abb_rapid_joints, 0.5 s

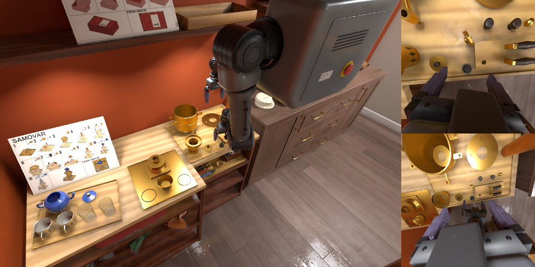R joints 16 -9 -29 88 0 -106 30, 464 1 1092, 0 0 -100, 0 -100 0, 94. L joints -4 -9 -34 71 26 -58 -6, 358 -12 867, 20 -5 -98, -25 -97 0, 94. Torso joints 702. Base. Camera -360 598 1732, 63 -39 -67, -51 -86 3
T_ROB_R: MoveAbsJ [15.7,-9.0,-29.0,87.6,0.0,-105.7,30.3], vmax, fine, tool0;
T_ROB_R: g_MoveTo 94.0;
T_ROB_L: MoveAbsJ [-4.4,-9.3,-34.3,70.6,26.5,-57.8,-5.8], vmax, fine, tool0;
T_ROB_L: g_MoveTo 93.6;
Set_torso [702.4];
Set_base [0.0,0.0,0.0];

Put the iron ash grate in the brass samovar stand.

T_ROB_R: MoveAbsJ [15.7,-9.0,-29.0,87.6,0.0,-105.6,30.3], vmax, fine, tool0;
T_ROB_L: MoveAbsJ [-1.2,-9.2,-33.9,60.8,19.6,-51.9,1.5], vmax, fine, tool0;
T_ROB_L: g_MoveTo 49.8;
Set_torso [703.4];
